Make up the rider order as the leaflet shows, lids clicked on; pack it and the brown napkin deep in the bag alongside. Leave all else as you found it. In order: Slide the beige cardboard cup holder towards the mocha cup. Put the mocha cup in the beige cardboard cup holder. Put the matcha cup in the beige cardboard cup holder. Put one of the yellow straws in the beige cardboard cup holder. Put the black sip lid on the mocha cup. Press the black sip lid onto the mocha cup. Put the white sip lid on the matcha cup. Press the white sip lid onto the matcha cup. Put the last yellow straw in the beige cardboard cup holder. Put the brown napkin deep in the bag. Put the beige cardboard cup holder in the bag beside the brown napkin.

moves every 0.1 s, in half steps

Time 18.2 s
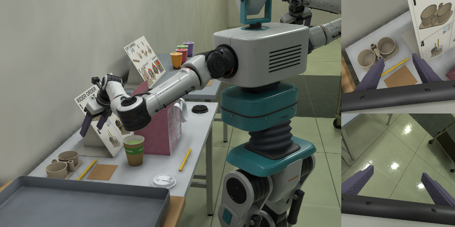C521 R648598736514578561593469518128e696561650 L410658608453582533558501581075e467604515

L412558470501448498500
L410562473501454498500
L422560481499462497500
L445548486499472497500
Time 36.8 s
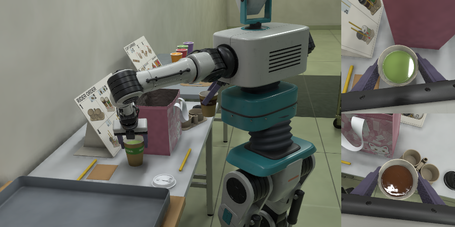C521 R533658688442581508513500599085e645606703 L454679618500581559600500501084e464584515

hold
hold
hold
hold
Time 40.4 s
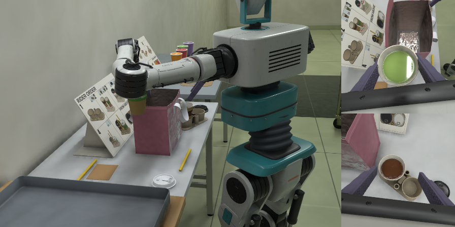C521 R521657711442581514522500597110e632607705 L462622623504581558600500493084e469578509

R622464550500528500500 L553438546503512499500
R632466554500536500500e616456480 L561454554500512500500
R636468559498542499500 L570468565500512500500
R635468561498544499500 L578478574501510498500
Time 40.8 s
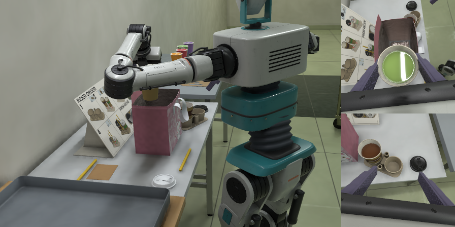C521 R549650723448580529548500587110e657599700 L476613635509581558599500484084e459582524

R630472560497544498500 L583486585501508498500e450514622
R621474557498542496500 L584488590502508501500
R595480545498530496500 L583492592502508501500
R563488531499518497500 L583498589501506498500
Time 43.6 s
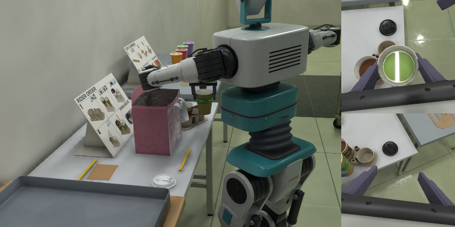C521 R575644735460582541572500570109e675589690 L534660707508581558599499487084e476607613

L474504574e525486528
L473506575
L473508575
L476518570
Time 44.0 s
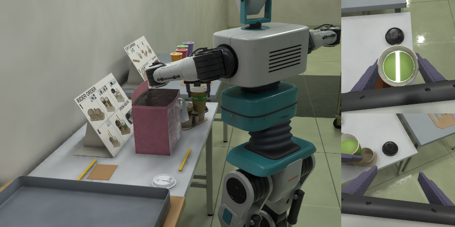C521 R575644735460582541572500570109e675588690 L529662723508581558599499487084e483605619

L479528558
L487544535
L496554514
L499548502
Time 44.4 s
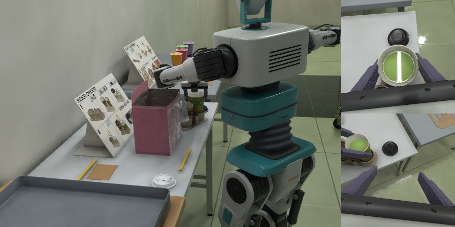C521 R575644735460582541572500570109e675589690 L526673730508581558599499487084e490608623

L500536500
L500526500
L501522498
L501512498
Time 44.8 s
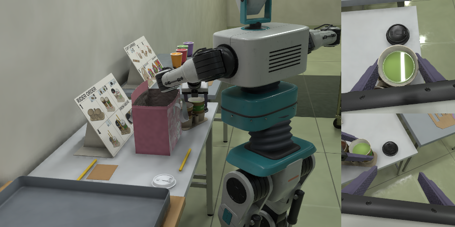C521 R575644735460582541572500570109e675588690 L526678730508581558599500487084e492612623

hold
hold
L499504497500500500525
hold
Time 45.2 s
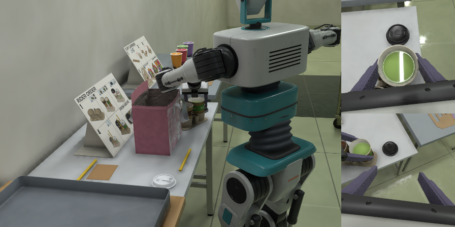C521 R575644734460582541572500570109e675588690 L526678730508581559599500487084e492612622

hold
hold
hold
hold
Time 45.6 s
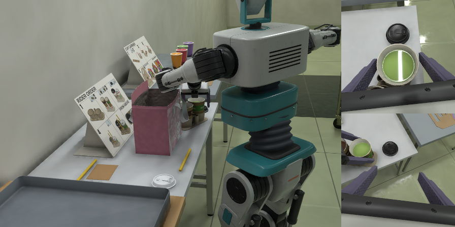C521 R575644734460582541572500570109e675589690 L526679730508581558599500487109e492612622

hold
hold
L500496500
L499476497
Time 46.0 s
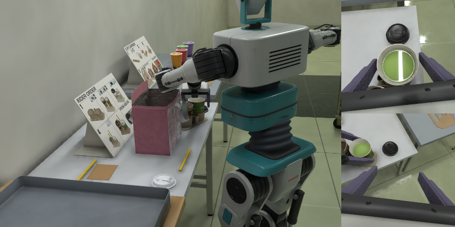C521 R575644735460582541572500570109e675588690 L526678730508581558599500487109e492612622

L499454494
L498438492
L498430489
L489424488503492499500
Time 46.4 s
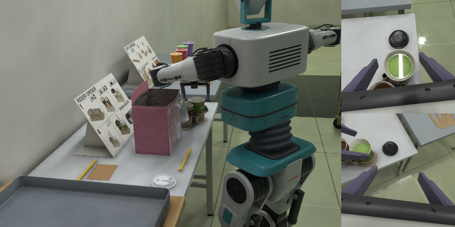C521 R575644735460582541572500570109e675588690 L526664728508580559599500488109e487607622

L479420489507480500500
L464408486512464500500
L450394482513454501500
L439388477509454501500
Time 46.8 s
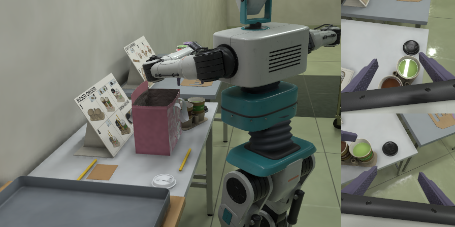C521 R575644734459582541572500570109e675588690 L517643724490575565599500515109e480600619

L433388471503460499500
L428394463494478498500
L426402457485494497500
L426414457483506496500
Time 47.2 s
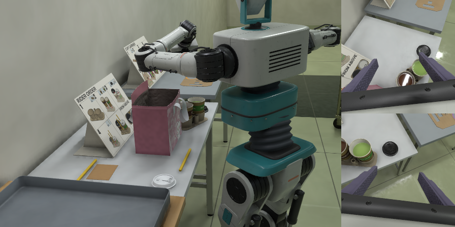C521 R575644734459582541572500570109e675588690 L501620716483578560596500528109e474588616

L431426460486512496500
L443444470491508496500
L460462481496502500500
L480482490
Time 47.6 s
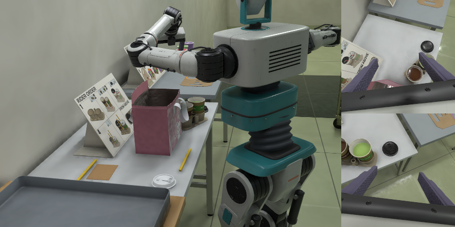C521 R575644734460582541572500570109e675588690 L490609710487582556597500524109e468581610

hold
hold
hold
B500500504
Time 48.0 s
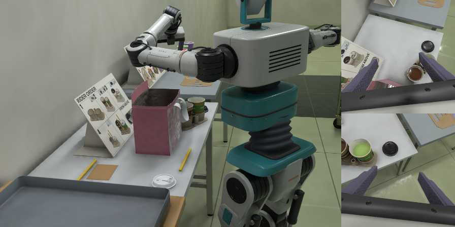C521 R575644735460582541571500570109e675588690 L490609710486582556597500524109e468580609

B502500516
B505500533
R496502500 L496500500 B507500549
B508501560
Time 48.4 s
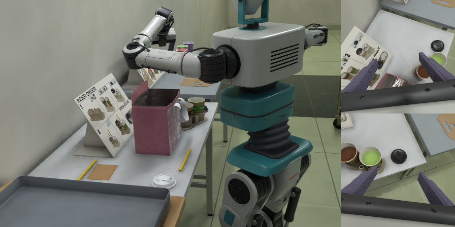C521 R556644734455582536563500578110e664589699 L475609700480582554594500535109e465580600

R498500499 L497500498 B509501565
R498498499 B509500565
R499498502500498500500 B509500559
R502500501 B507500549
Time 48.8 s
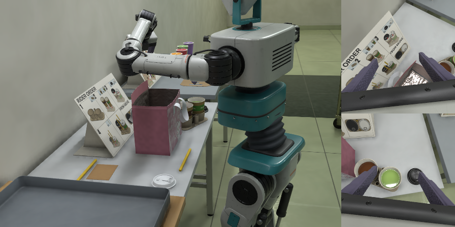C521 R526644730449582527547500588110e638589716 L453609681470582549586500552109e461581580

R502500501500500500500 B505500535
R503500499 B502500519
L503500502
R503500502 L504500505
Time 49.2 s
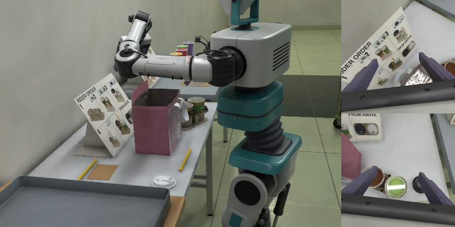C521 R519644727448582524542500591109e628589720 L448609675468582548583500556109e461581572

hold
hold
L498500499
hold
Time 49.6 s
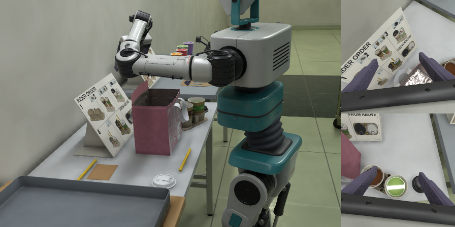C521 R519644727448582524542500591109e629589720 L448609675468582548583500556109e462580573

hold
R496498517500498500511 L490510486497500498460
R489494538499494497500 L477524469493500496460
R483492567497490493500 L459544445490502493460
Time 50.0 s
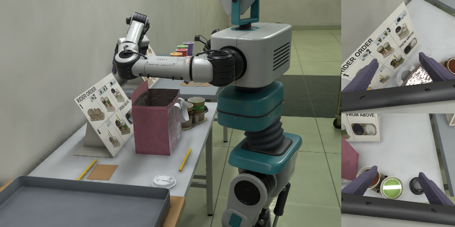C521 R518643733448583522540500592110e628589720 L445612671470584545583500556106e461581571

R480496590497486491500 L446560425487504491500
R483504601497480491500 L438574408483510489460
R491514599496474488500 L437580399480516487472
R500526588498470489500 L440582394480520487500
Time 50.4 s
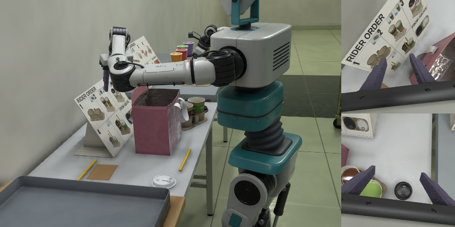C521 R515645754453587510524501597121e619592723 L431629650480591536588500548050e458588557

R510540576501466491500 L444584395480522490500
R524560558502462497500 L447586394479528491500
R534576539503462502500 L450586394481532492500
R546592520503462507500 L454586391482534495500
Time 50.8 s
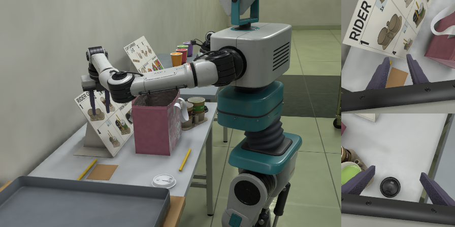C521 R521659765453588497495501600121e613596723 L419647627493596525596500528045e458593545

R554600504501464510500 L456586391483536496500
R558604492499468513500 L458588392483536496500
R556598484499474513500 L458588392484536499500
R546576484500480512500 L458588392487536501500
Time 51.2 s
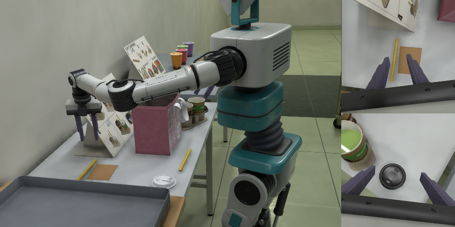C521 R533681763447583485473501596121e618603721 L410667604500599515600500501045e459598538

R532550487500486507500 L461588391489532502500
R514526493501492503500 L463586395492528502500
L467580404492524502500
L473562428493518503500
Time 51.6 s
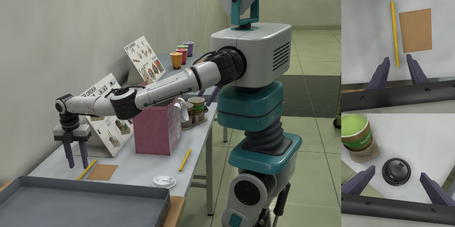C521 R535686762445582482468500595120e619605720 L402685582502600509598499481045e461603533

L483540453494512501500
L492520476496506502500
hold
hold
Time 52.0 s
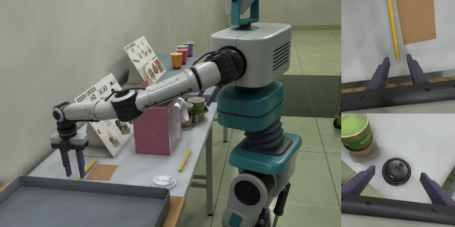C521 R536686762446582482468500595120e619605720 L401689577501600507597500477045e462605533

hold
hold
hold
hold
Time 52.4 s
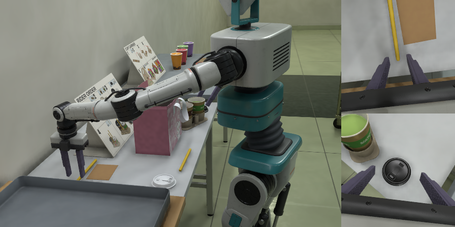C521 R536686762446582482468500595120e619605720 L400689577501600507597500477045e462605533

L499500502
hold
hold
hold
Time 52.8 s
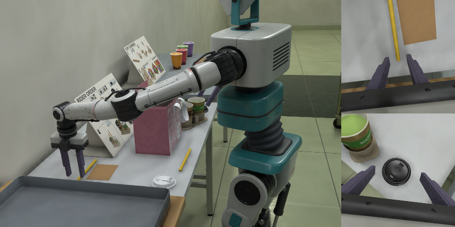C521 R536686762446582482468500595120e619605720 L400689578501600507597500477045e461605534

R490514493 L502512508500502500500
R479526489 L504526517
R477534488 L504532517500502500500
R483532494 L501528513
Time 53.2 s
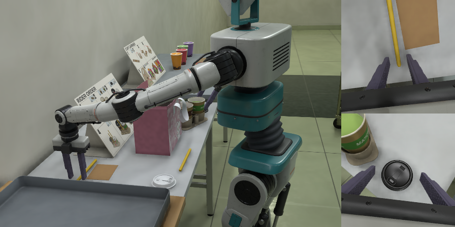C521 R532691760446582482468500595120e616608720 L401694581501600507597500476045e462607537

R489528495 L502524508
R491522496 L502520508
R494514498
L501504503
